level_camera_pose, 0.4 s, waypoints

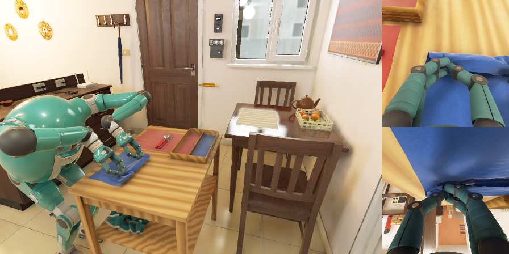R -330 560 794, 63 75 -21, 31 0 95, 0, tips 0 -5 145, 12 6 147, -12 6 146. L -278 559 942, 64 74 -21, -31 -1 -95, 0, tips 0 11 145, 12 0 145, -12 -2 145. Base. Camera 1356, 0 39 92, 100 1 0
R418640448563575479531500595000t500500500i500500500m500500500 L431640485564574479469499405000t500500500i500500500m500500500 B500500500

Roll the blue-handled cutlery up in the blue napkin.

R414641448562575479531501595043t500474501i500523499m500523501 L428641488564574480469501405042t500520501i500471501m500473501
